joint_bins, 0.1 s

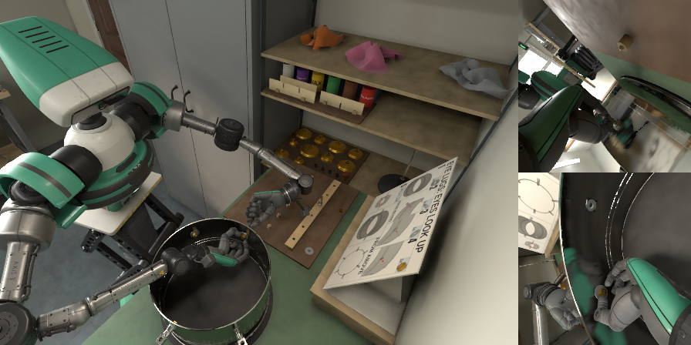R joints 69 63 -90 121 49 -19 160, 462 -29 111, 21 98 -1, 58 -13 -80, 10, tips 17 29 106, 18 65 108, 7 43 74, -10 41 66, -21 39 59. L joints 72 17 -77 40 143 -111 144, 471 14 116, -22 -97 -1, 89 -21 40, 0, tips 16 -38 124, 17 -54 125, 7 -45 64, -10 -42 57, -22 -41 52. Torso joints 346. Base. Camera 664 -488 833, -23 70 -68, 95 32 0

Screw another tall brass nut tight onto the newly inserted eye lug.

128 128 128 128 128 128 128 26 128 128 128 128 128 128 128 128 128 128 128 128 128 128 128 128 128 128 128 128 128 128 1 128 128 128 128 128 128 128 128 128 128 128 128 128 128 128 128 128 128 128
